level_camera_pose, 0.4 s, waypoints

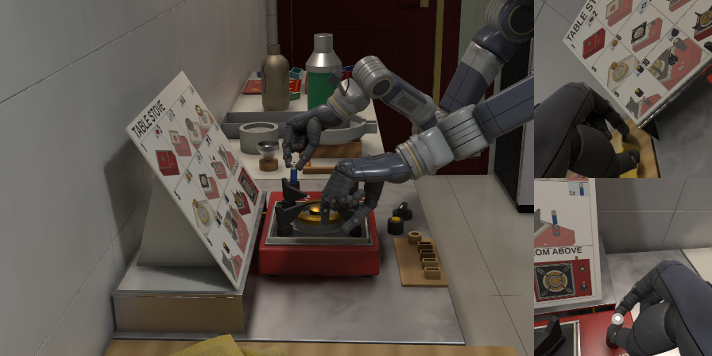R 40 469 1401, -31 87 -39, -82 -4 57, 3, tips 15 33 124, 16 57 125, 7 45 63, -10 43 56, -22 41 51. L 94 442 1027, -45 88 -17, 89 43 -11, 9, tips 15 -30 125, 15 -64 126, 7 -44 74, -10 -40 66, -22 -39 59. Base. Camera 605, -1 34 94, 100 3 0
R510617600469587461418496557003t500500500i500500500m500500500r500500500l500500500 L524611507455588483589543489009t500500500i500500500m500500500r500500500l500500500 B500500500

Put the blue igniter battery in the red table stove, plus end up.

R510620600469587461418496557000t501513496i502488496 L524611507455588483589543489010
